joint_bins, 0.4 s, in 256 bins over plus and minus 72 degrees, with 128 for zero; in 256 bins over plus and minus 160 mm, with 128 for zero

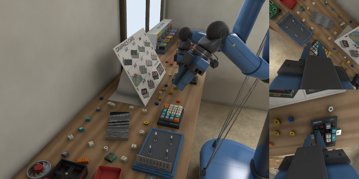R joints -30 7 101 0 -108 35, 421 -19 48, 1 0 -100, -8 -100 0, 21. L joints 28 -9 138 0 -95 0, 409 394 189, 50 27 -83, 48 -88 0, 28. Torso joints 701. Base. Camera 373 1162 564, 23 -86 -47, -97 -26 0

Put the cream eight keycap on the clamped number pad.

144 118 148 127 128 119 69 128 128 128 128 128 128 77 129 128 128 128
